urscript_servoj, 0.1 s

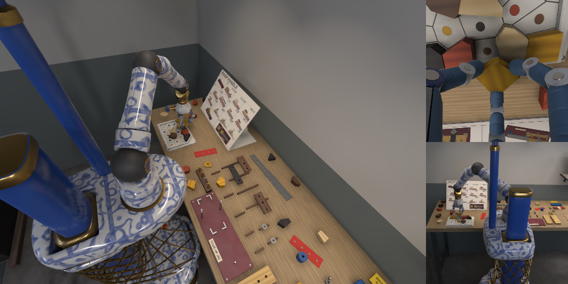R joints -62 53 -11 85 13 43 -7, 371 436 59, 0 0 -100, 61 79 0, 35, tips 0 -26 145, 22 12 146, -23 13 146. Torso joints 592. Base. Camera 119 -416 842, 32 60 -74, 90 -43 4
servoj([-1.0825, 0.9332, -0.1963, 1.4829, 0.2298, 0.7454, -0.1197])
rq_move(192)
set_thumb([0.000, -0.026, 0.145])
set_index([0.022, 0.012, 0.146])
set_middle([-0.023, 0.013, 0.146])
set_torso([0.592])
set_base([0.000, 0.000, 0.0000])

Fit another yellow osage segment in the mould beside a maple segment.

servoj([-1.1749, 0.9258, -0.2741, 1.5223, 0.3236, 0.7368, 0.2074])
rq_move(219)
set_thumb([0.000, -0.014, 0.140])
set_index([0.005, 0.005, 0.139])
set_middle([-0.005, 0.003, 0.138])
set_base([0.000, 0.000, 0.0001])
